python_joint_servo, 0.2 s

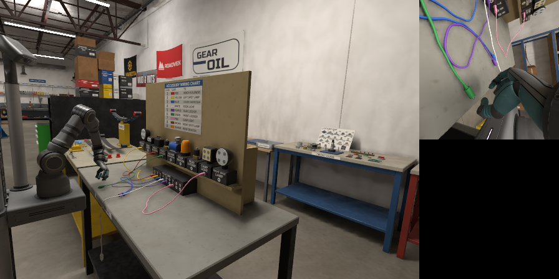R joints -5 29 42 119 -40 84 133, 291 118 929, -38 -14 -91, 34 -94 0, 15, tips 14 20 91, 14 59 91, 5 37 63. Torso joints 582. Base. Camera -27 -1240 1383, 64 76 -15, 77 -64 4
arm.servo_j([-0.089, 0.514, 0.733, 2.085, -0.702, 1.466, 2.326])
arm.gripper.move(0.015)
arm.move_thumb(0.014, 0.020, 0.091)
arm.move_index(0.014, 0.059, 0.091)
arm.move_middle(0.005, 0.037, 0.063)
torso.move(0.582)
base.move(0.000, 0.000, 0.000)

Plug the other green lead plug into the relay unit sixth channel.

arm.servo_j([-0.109, 0.559, 0.715, 2.079, -0.738, 1.445, 2.346])
